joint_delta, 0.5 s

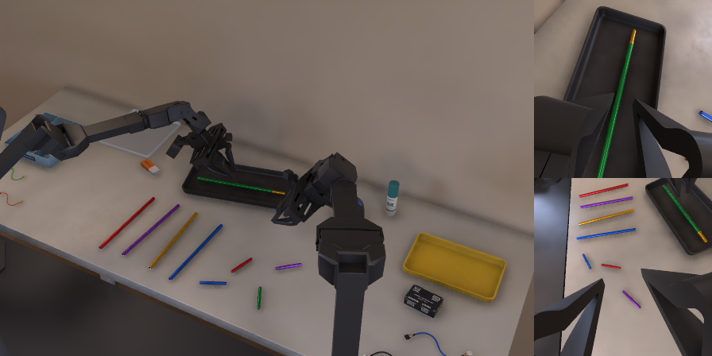R joints 25 7 99 38 66 97, 397 -187 151, -6 59 -81, 100 9 -1, 45. L joints 34 55 38 24 65 130, 567 44 51, 12 -52 -84, -98 -22 0, 24. Camera -547 -661 1144, 67 36 -65, 47 -88 -1

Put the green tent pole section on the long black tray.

R500500500500500500499 L497327668500496496523
